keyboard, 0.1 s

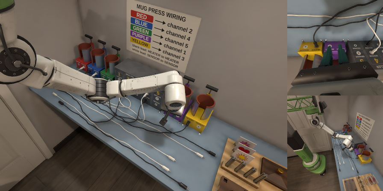R 186 613 524, 16 91 39, -93 1 36, 22. Base. Camera 736, 5 69 72, 100 -8 0

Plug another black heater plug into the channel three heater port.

> a25 f1 w11 q3
